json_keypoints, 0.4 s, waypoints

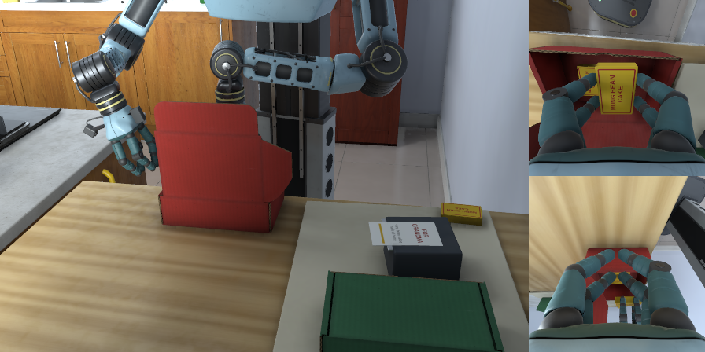R 450 -108 102, -9 36 -93, -97 -25 0, 3, tips 18 -10 131, 19 9 131, -19 10 131, -19 -9 131. L 369 67 106, -1 0 -100, -29 96 1, 45, tips 19 30 131, 19 -31 131, -19 -31 131, -19 31 131. Base. Camera 1336 633 616, -80 -41 -44, -44 90 -3
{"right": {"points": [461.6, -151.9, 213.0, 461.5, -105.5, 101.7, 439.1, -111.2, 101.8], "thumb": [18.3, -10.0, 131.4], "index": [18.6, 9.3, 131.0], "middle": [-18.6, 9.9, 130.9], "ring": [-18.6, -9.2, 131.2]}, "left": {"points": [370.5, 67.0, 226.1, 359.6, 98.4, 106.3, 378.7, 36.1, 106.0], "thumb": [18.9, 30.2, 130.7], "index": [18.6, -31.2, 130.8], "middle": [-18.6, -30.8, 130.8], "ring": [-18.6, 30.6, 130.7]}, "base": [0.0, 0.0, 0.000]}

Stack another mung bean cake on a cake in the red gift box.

{"right": {"points": [461.9, -152.7, 212.7, 461.5, -106.3, 101.5, 439.2, -112.0, 101.5], "thumb": [18.3, -10.5, 131.0], "index": [18.6, 9.8, 130.5], "middle": [-18.6, 10.0, 130.9], "ring": [-18.6, -9.0, 131.3]}, "left": {"points": [406.1, 14.3, 207.5, 399.9, 37.8, 87.3, 412.4, -11.0, 87.7], "thumb": [18.9, 20.4, 128.9], "index": [18.6, -15.6, 127.2], "middle": [-18.6, -14.4, 127.1], "ring": [-18.6, 14.7, 127.1]}, "base": [0.0, -0.1, 0.000]}
